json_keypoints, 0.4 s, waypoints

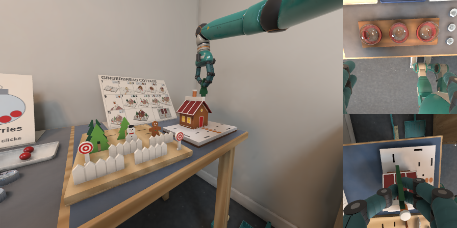R 555 -512 215, -8 0 -100, -100 -5 8, 0, tips 0 -8 144, 12 8 146, -12 8 146. L 355 323 296, 0 0 -100, 0 -100 0, 126, tips 0 75 145, 12 -74 147, -12 -74 147. Base. Head -34 10. Camera 168 -53 168, 81 -55 -18, -56 -83 0
{"right": {"points": [564.9, -511.5, 335.1, 565.4, -511.2, 214.7, 545.5, -512.2, 216.3], "thumb": [0.0, -8.0, 144.3], "index": [11.5, 8.1, 146.1], "middle": [-11.5, 8.1, 146.0]}, "left": {"points": [354.9, 322.9, 416.4, 355.0, 249.8, 296.4, 354.9, 395.9, 296.3], "thumb": [0.0, 75.1, 145.4], "index": [11.5, -74.1, 146.5], "middle": [-11.5, -74.1, 146.5]}, "base": [0.0, 0.0, 0.000], "head": [-0.598, 0.177]}

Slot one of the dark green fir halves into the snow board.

{"right": {"points": [572.8, -530.3, 241.1, 573.0, -530.0, 120.7, 553.1, -531.1, 122.3], "thumb": [0.0, 17.0, 129.3], "index": [11.5, -13.9, 134.1], "middle": [-11.5, -12.6, 135.3]}, "left": {"points": [355.1, 323.0, 416.3, 355.1, 249.9, 296.3, 355.1, 396.0, 296.3]}, "base": [0.2, 0.1, 0.000], "head": [-0.600, 0.179]}
